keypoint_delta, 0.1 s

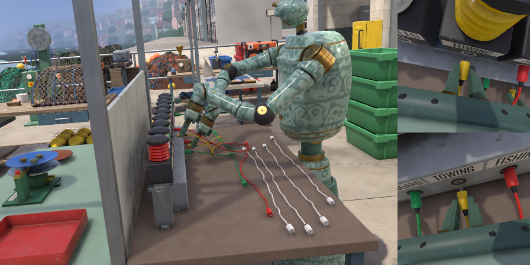R -68 538 1837, -57 82 -3, -5 1 100, 16. L -107 430 1648, -49 87 -2, -5 -1 100, 16. Base. Camera 593, -2 25 97, 100 7 0

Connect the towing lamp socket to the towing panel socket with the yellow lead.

R491501497499499516501499485 L489499501502500485501500517 B500500500
